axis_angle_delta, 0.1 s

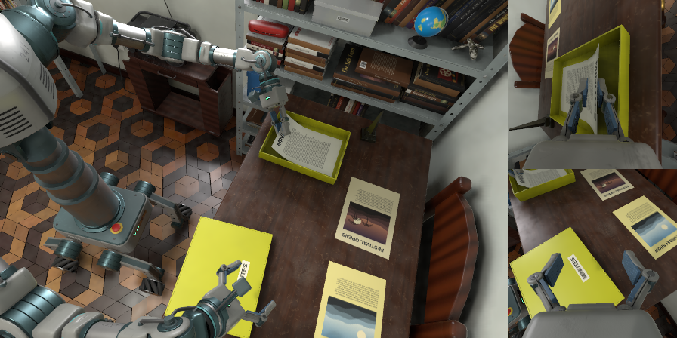R 682 -220 113, 46 65 -60, 82 -58 -1, 96. L 665 257 44, 47 -69 -55, -69 10 -71, 15. Base. Camera 679 -342 785, -8 51 -86, 97 23 4

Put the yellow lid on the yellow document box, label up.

right position: 0.0 0.0 0.0; rotation: 1.00 0.08 0.00 0.1
left position: -0.3 0.0 0.3; rotation: 0.98 0.17 0.05 0.1
base: 0.0 0.0 0.0
